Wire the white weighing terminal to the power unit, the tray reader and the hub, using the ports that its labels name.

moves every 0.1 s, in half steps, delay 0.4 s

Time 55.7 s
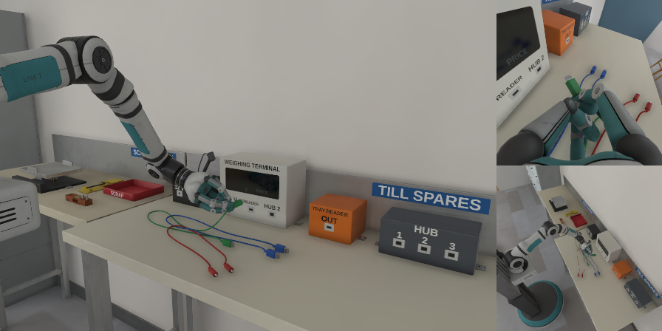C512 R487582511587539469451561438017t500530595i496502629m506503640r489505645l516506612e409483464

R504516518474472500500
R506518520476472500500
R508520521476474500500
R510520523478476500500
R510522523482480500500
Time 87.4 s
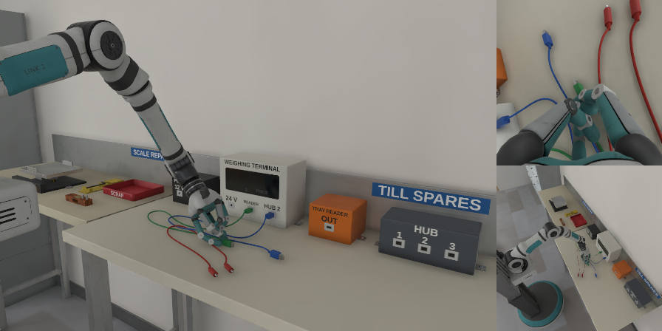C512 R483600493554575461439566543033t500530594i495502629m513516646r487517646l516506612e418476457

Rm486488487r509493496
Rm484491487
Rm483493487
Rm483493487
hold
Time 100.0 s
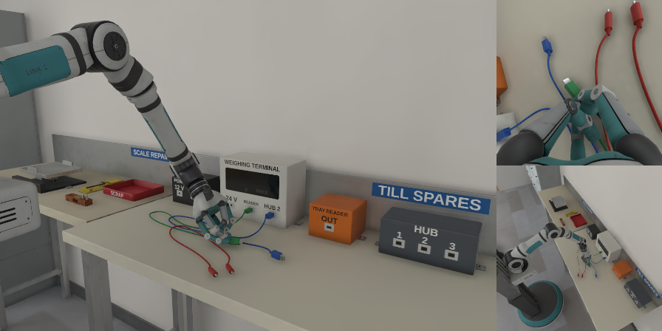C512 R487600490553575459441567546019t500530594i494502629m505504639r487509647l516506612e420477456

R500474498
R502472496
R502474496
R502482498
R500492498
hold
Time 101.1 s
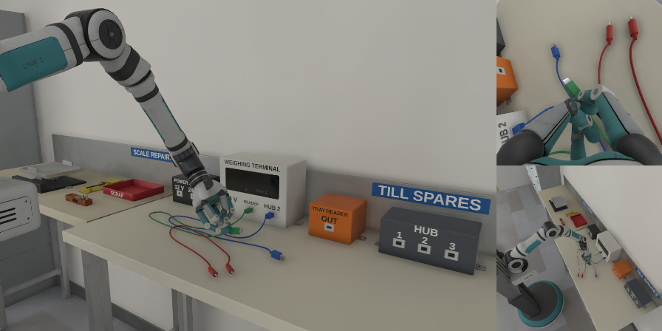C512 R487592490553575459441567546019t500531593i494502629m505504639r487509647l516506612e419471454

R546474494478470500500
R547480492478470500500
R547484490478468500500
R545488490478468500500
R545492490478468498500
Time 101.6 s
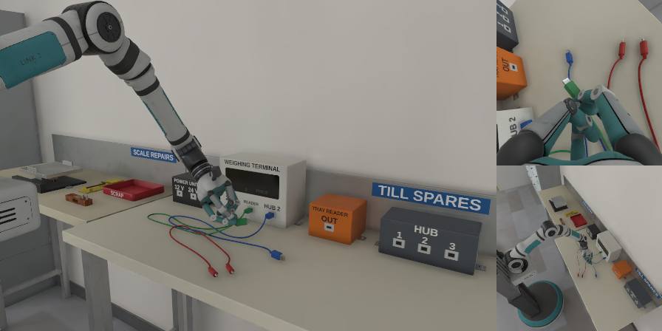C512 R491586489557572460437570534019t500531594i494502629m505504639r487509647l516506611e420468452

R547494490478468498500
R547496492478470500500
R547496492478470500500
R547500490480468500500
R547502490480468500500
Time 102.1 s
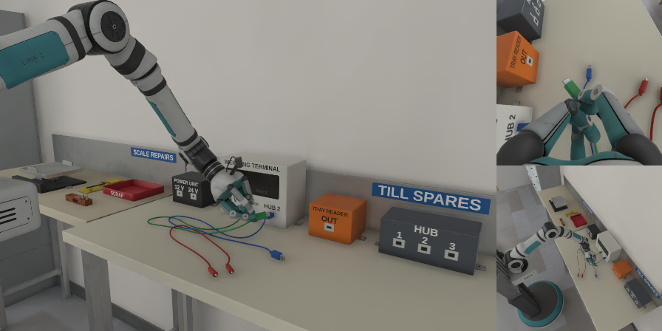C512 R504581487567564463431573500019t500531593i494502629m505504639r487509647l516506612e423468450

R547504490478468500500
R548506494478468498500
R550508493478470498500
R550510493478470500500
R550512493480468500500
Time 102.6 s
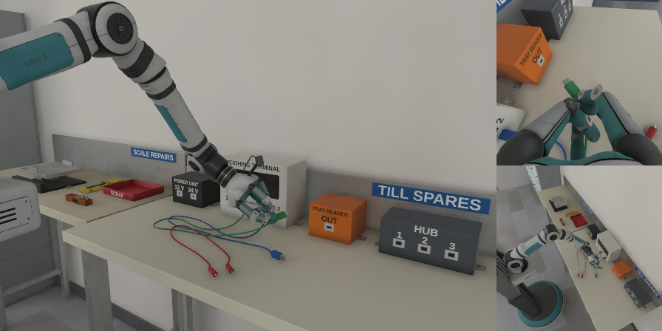C512 R518581485578557473437568463019t500530594i494502629m505504639r487509647l516506611e428470448

R550514495480468500500
R550518497478468500500
R550522501478468500500
R547524508482472500500
R541526512486478499500
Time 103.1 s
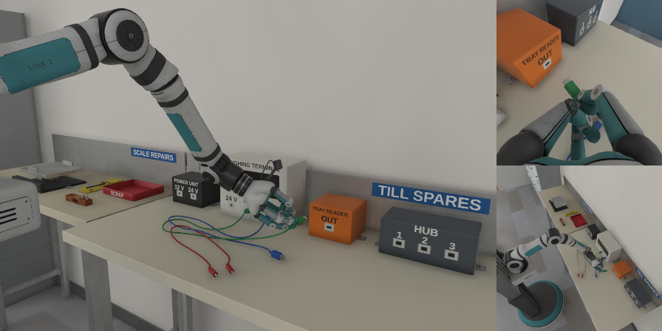C512 R532584484584552485452557434019t500531594i494502629m505504639r487509647l516506612e435473445

R534524517492486499500
R526520516
R515512513
R507506507
hold
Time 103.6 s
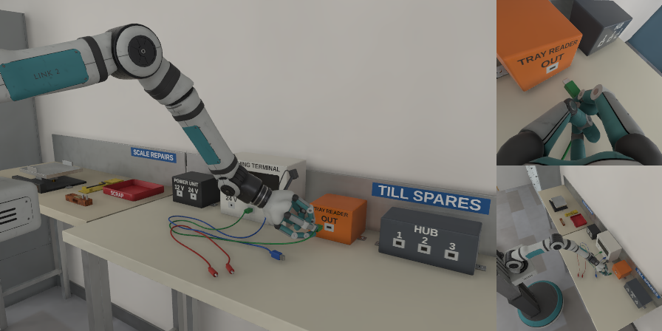C512 R545590486586551497472543414019t500531593i494502629m505504639r487509647l516506612e441482442

hold
hold
hold
hold
hold
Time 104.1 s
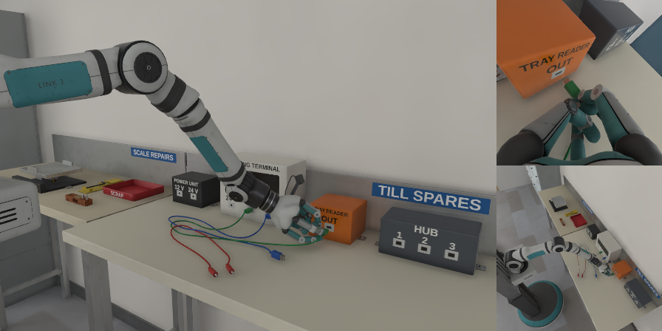C512 R549594489586551499474542413019t500531594i494502629m505504639r487509647l516506611e443488442

hold
R498498500
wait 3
R500496502
R503496506
R505496512
R505496512500500502500
R505496510
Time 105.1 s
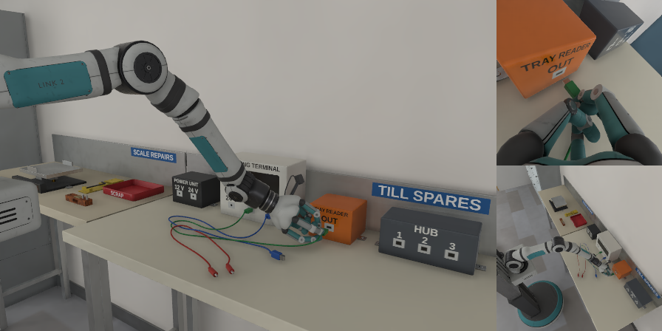C512 R549594490586551499474542413019t500531594i494502629m505504639r487509647l516506611e443488443

R505496506
R505498506
R502498504
R503496506
R505494510
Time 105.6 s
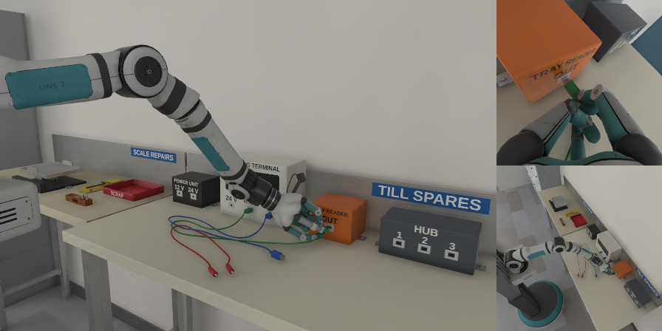C512 R550594492586552499473542413019t500531593i494502629m505504639r487509647l516506612e443490443

R503496510
hold
hold
hold
R503496508m486490487
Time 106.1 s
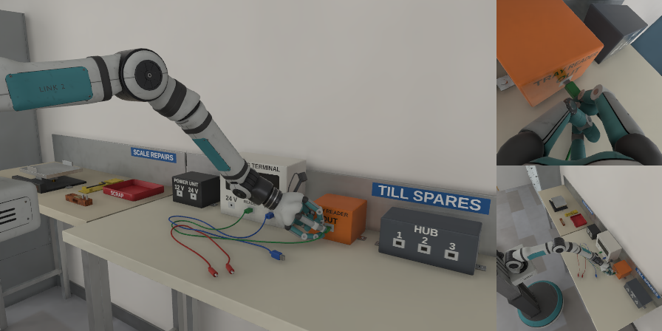C512 R551593494586552498473542413020t500531594i494502629m505505640r487511647l517506611e443492444

R503494512
R505492516
R506492520
hold
hold
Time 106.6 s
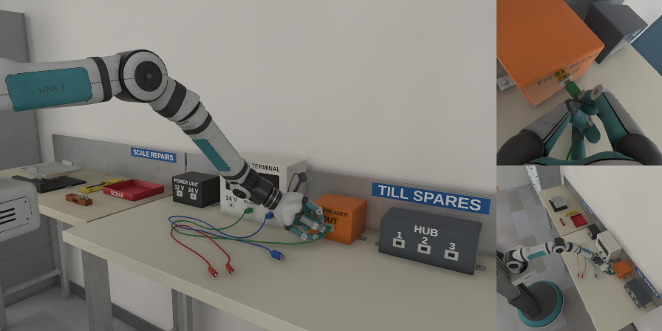C512 R551594494586552498473542413021t500531593i494502629m505505640r487511648l517507611e443492444

hold
R507496515
R508496517
R510496521
R508496519
hold
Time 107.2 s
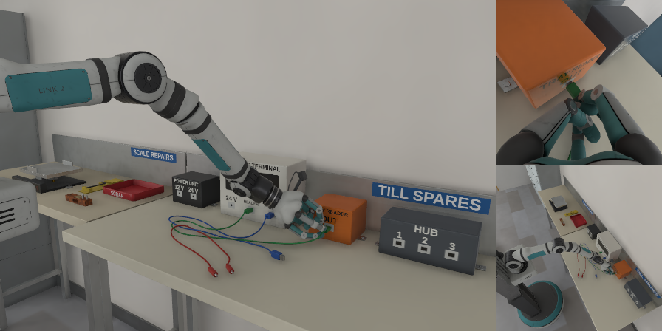C512 R551593495585552497472542413023t500531593i494502629m504507640r486513648l517507611e443493444

hold
hold
R503498512
R503500508
R500502500
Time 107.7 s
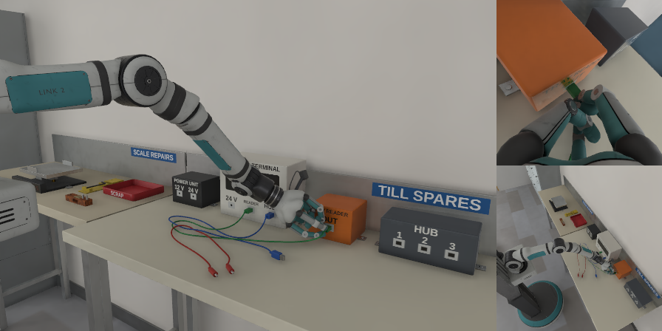C512 R552593496585552497472541413024t500531594i494502629m505509641r487515649l517507611e443494445

R497502494
R495502494
R493500495500498500500
hold
hold
hold
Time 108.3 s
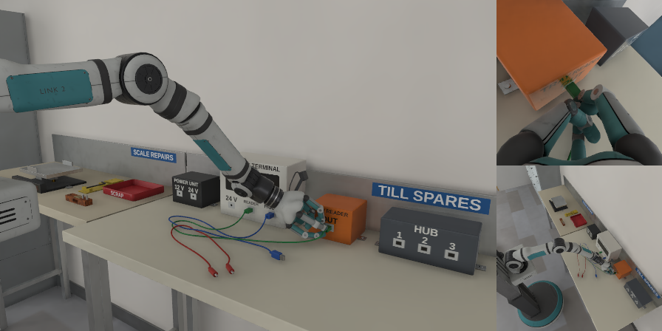C512 R552593495586552498473542413021t500531593i494502629m505505640r487512648l517506612e443493444

R496498500
R498498502
R499498506
R499496508
R501496512
R501496514
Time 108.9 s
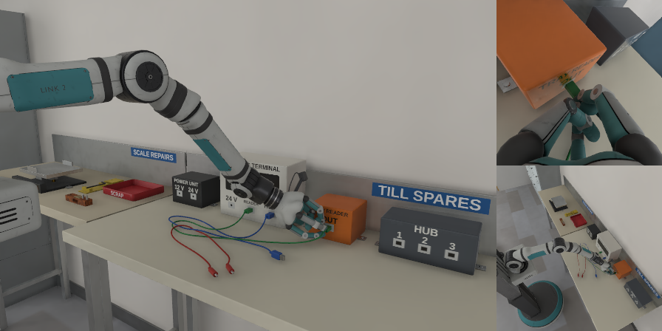C512 R552593495586551499474542413019t500530594i494501629m504504639r487511648l517506611e443492444

hold
Rm486489486r507494495
hold
hold
R503498514r507493496
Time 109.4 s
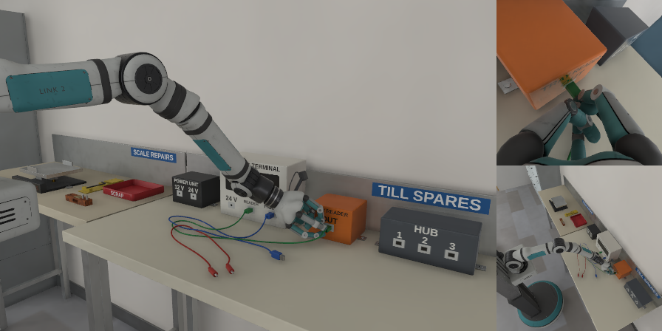C512 R552593496586552498473541413021t500531594i494502629m504506640r487513648l517506611e443493444

R506496518
hold
R505498516
hold
hold
R503498512
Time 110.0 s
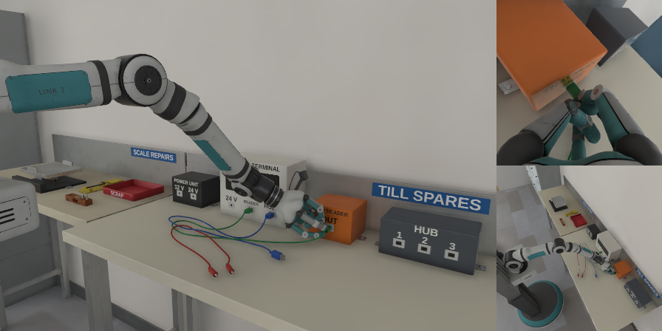C512 R552593496586552497473541413023t500531593i494502629m504507640r487514649l517506611e443494444

R503500508
R500502502
R498502496
R495502494
R495500494
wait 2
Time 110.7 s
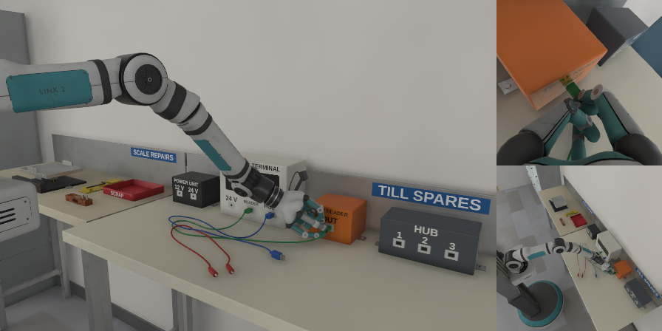C512 R552593496586552498473541413021t500531594i494502629m505506639r487513648l517506611e443494444

hold
R498498504
R501496510
hold
hold
R501498506
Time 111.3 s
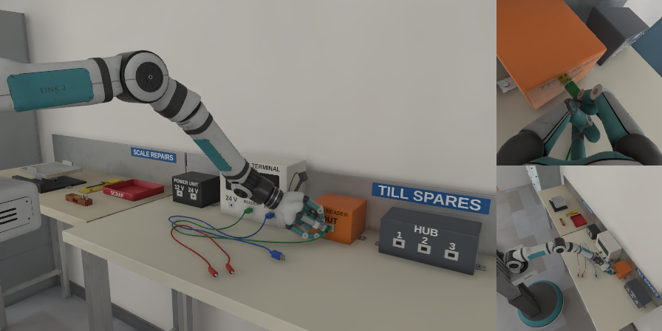C512 R552593495586551499474542413020t500531594i494501629m504504639r487511648l517506612e443492444

hold
Rm500503504r498502500
Rm509513507r497504500
Rm510515508r496504500
Rm510515507
Rm506509503r499499499
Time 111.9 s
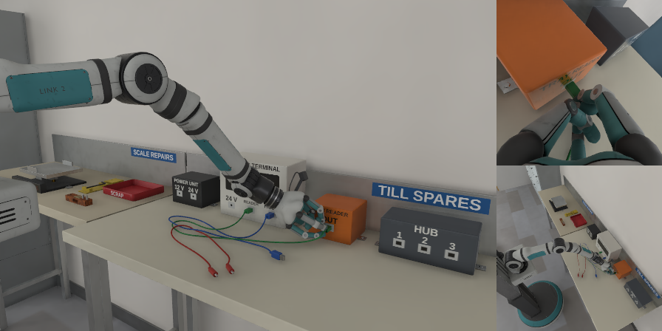C512 R552593495586552498473541413020t500531593i494501629m504505639r487512648l517506612e443493444

Rm501502500r502500499
Rm499498499r503501499
Rm498497499
hold
Rr501500500
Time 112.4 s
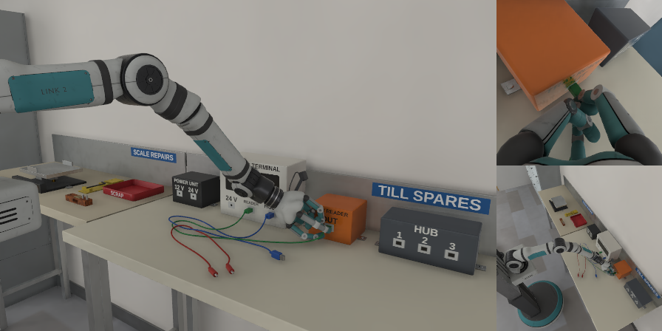C512 R552593497586552499474542413036t500531594i494502629m514520648r483516648l517506611e443493444

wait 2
R490492499
R480486500
R470478503r501500500
R464474501r501501500
R463472487502504500500
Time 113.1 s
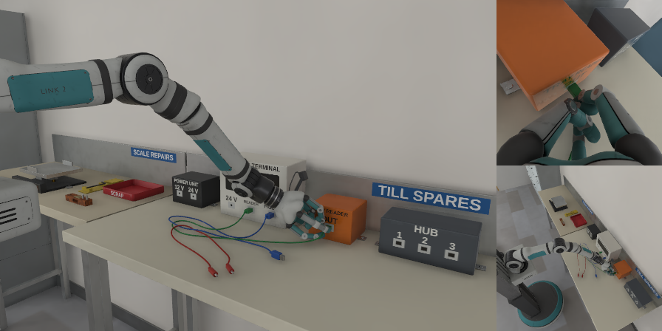C512 R552593496586552499474542413034t500531594i494502629m513519647r486517647l517507611e443493444

R463470473506510499500r500501499
R463472469512520497500
R461476471516530497500
R460480476518534496500
R462482477518534496500
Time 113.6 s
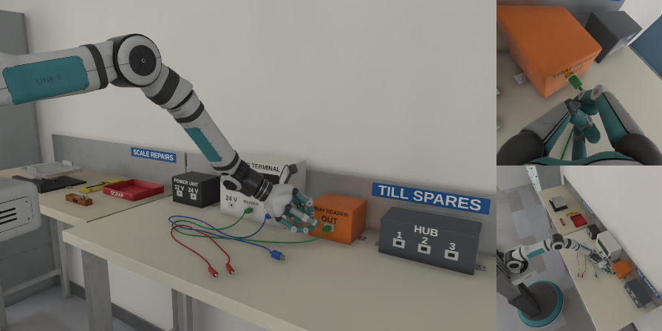C512 R544587495586551498472543414034t500531593i494502629m513519647r487517647l517506611e440485445

R462484479518534496500
R462486479518536496500
R462488481518536494500
R462490481518534494500
R462492481518534496500
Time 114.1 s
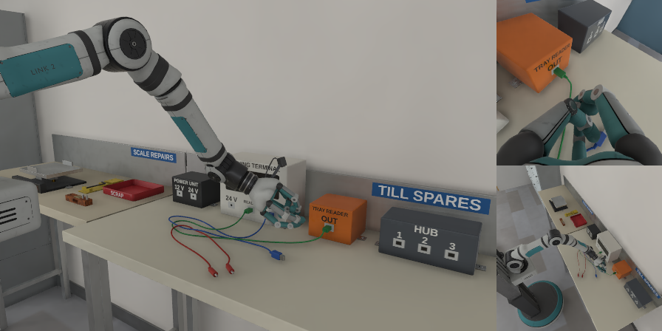C512 R534582488585550483453556432034t500531594i494502629m513519647r487518646l517507611e435477446

R462492481518534496500
R462494481518536496500
R462496481518536496500
R462496483518534496500
R462496481518534496500
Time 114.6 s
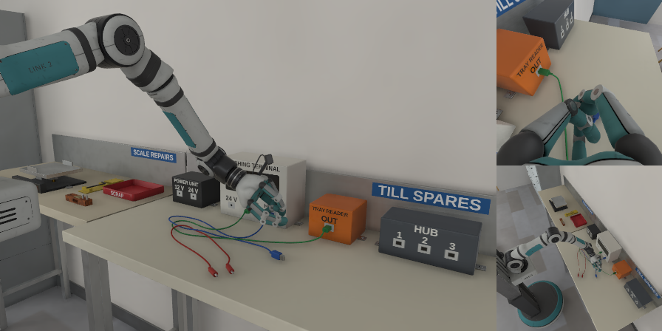C512 R524580483579551465438567460034t500531593i494502629m513519647r487518646l517507611e431475449

R462498481518534496500
R462500481518534496500i487504484
R464500481518534496500
R462502481518534496500
R462504481518534496500
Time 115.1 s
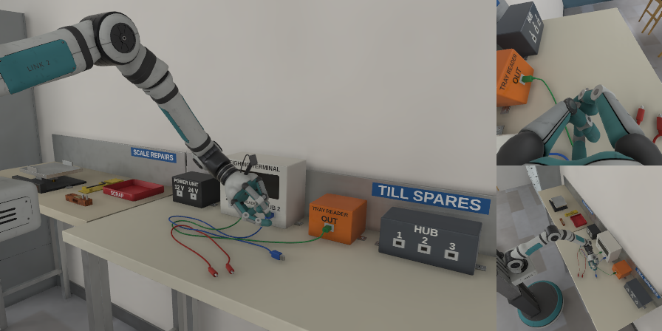C512 R513579479567555450433574492034t500531594i494502629m513519647r487518646l517507611e428473450

R462504481518534496500
R462506481518534496500
R462508481518534496500
R462510481518536496500
R464512481518536496500
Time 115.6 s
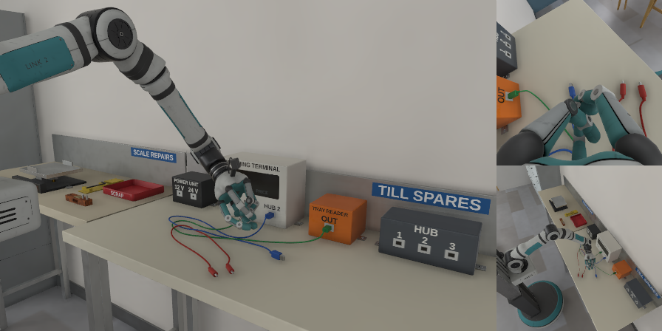C512 R504580474554561442438575522034t500531593i494502629m513519647r487518646l517507612e426472450

R464516481518534496500
R464518483518532498500
R468518485518530498500
R475518486514526497500
R481522488510518497500
